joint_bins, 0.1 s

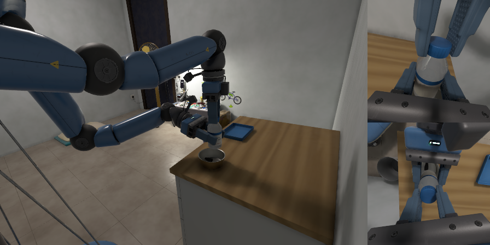R joints -32 68 35 0 -102 59, 645 142 174, 0 1 -100, 45 89 1, 31. L joints 9 11 94 62 -60 117, 652 137 107, 70 -67 -26, -69 -72 0, 48. Torso joints 525. Camera 501 -415 386, 7 93 -36, 99 -11 -8

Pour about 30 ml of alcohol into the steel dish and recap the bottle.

127 126 133 127 126 87 67 130 131 124 132 121 124 113 128
